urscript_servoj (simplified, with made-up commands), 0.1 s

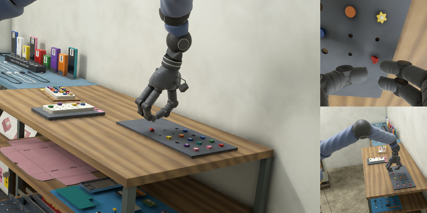R joints 19 121 -48 109 -44 27 -21, 443 -786 56, 18 18 -97, -55 83 5, 16, tips 0 -20 158, 15 19 160, -15 18 160. Torso joints 613. Base. Camera -1002 -502 429, 95 -20 -22, -18 -98 9
servoj([0.3388, 2.1066, -0.8450, 1.9087, -0.7597, 0.4718, -0.3669])
rq_move(228)
set_thumb([0.000, -0.020, 0.158])
set_index([0.015, 0.019, 0.160])
set_middle([-0.015, 0.018, 0.160])
set_torso([0.613])
set_base([0.000, 0.000, 0.0000])

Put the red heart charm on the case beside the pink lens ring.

servoj([0.3024, 2.1065, -0.8434, 1.8794, -0.7309, 0.5372, -0.5374])
rq_move(227)
set_thumb([0.000, -0.021, 0.159])
set_middle([-0.015, 0.019, 0.160])
set_base([0.000, 0.000, -0.0003])
